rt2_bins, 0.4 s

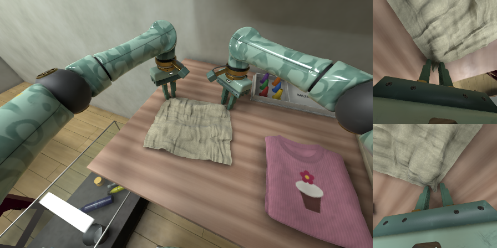R 645 -87 17, -1 0 -100, 78 62 -1, 26. L 665 138 18, -1 -1 -100, -64 77 0, 20. Base. Head 8 50. Camera 213 10 396, 63 9 -77, 13 -99 0

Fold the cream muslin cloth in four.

0 132 125 134 128 128 128 195 132 130 134 128 128 128 195 128 128 128 128 128
